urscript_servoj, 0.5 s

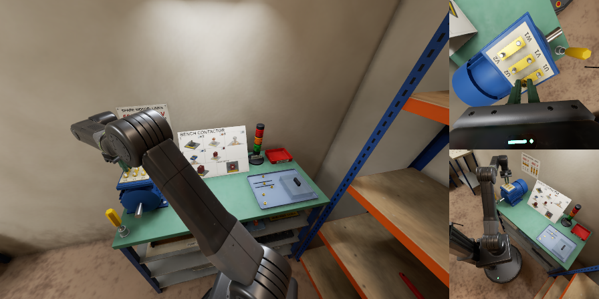R joints -80 53 43 0 84 164, 243 649 245, 0 0 -100, -99 -10 0, 12. Torso joints 482. Base. Camera -89 36 739, 75 31 -59, 38 -93 0
servoj([-1.3922, 0.9337, 0.7443, 0.0018, 1.4626, 2.8595])
rq_move(227)
set_torso([0.482])
set_base([0.000, 0.000, 0.0000])

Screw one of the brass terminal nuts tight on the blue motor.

servoj([-1.3920, 0.9343, 0.7406, 0.0016, 1.4668, 2.7490])
rq_move(192)
